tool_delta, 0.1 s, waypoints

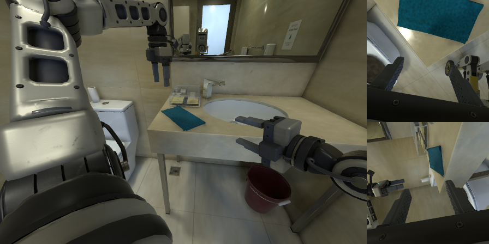R 165 202 296, -49 21 85, 18 97 -14, 60. L -91 115 530, 0 100 0, 58 0 -82, 80. Camera 1105, 0 51 86, 100 0 0

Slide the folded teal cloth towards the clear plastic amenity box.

done
